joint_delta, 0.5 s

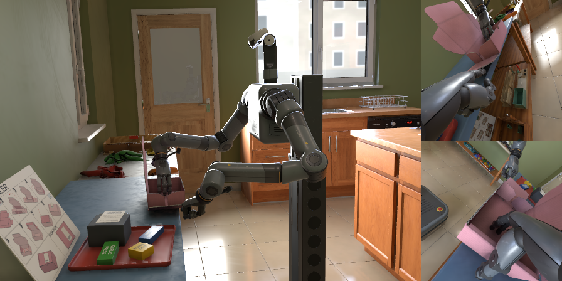R joints 26 28 -28 95 62 -86 -56, 527 -112 825, 2 -12 -99, -7 99 -12, 84, tips 17 -4 124, 28 97 125, 6 98 124, -17 97 121. L joints -19 46 -3 119 71 -56 -44, 418 293 794, 7 -9 -99, -62 78 -11, 0, tips 37 -81 87, 33 -142 98, 6 -41 65, -13 -37 59. Torso joints 678. Base. Camera 486 1763 1351, -9 -98 -16, -99 10 -4

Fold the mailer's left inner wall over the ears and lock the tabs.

R503498489488490499503502t500501500i500500500m500503501r500500500 L678520485386692371336500t500500500i501495493m500500500r500500500 B500500500
